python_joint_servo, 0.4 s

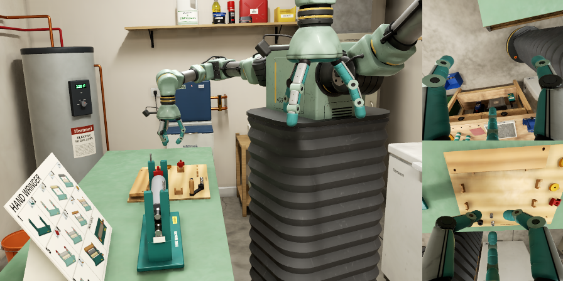R joints 68 89 -76 115 -124 100 -42, 343 -485 195, 1 0 -100, -79 -61 -1, 46, tips 0 -31 146, 27 15 147, -27 16 147. L joints 4 125 6 119 -85 99 -93, 317 410 427, 0 0 -100, 0 -100 0, 142, tips 0 82 147, 71 -41 147, -71 -41 147. Torso joints 508. Base. Camera 747 994 539, -36 -91 -22, -93 37 -3
right.servo_j([1.192, 1.550, -1.319, 2.011, -2.172, 1.739, -0.730])
right.gripper.move(0.046)
right.move_thumb(0.000, -0.031, 0.146)
right.move_index(0.027, 0.015, 0.147)
right.move_middle(-0.027, 0.016, 0.147)
left.servo_j([0.072, 2.177, 0.103, 2.072, -1.479, 1.721, -1.629])
left.gripper.move(0.142)
left.move_thumb(0.000, 0.082, 0.147)
left.move_index(0.071, -0.041, 0.147)
left.move_middle(-0.071, -0.041, 0.147)
torso.move(0.508)
base.move(0.000, 0.000, 0.000)

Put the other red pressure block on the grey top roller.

right.servo_j([1.149, 1.777, -1.508, 1.844, -1.992, 1.425, -0.953])
right.move_index(0.027, 0.016, 0.147)
left.servo_j([0.070, 2.185, 0.109, 2.062, -1.473, 1.728, -1.639])
torso.move(0.504)
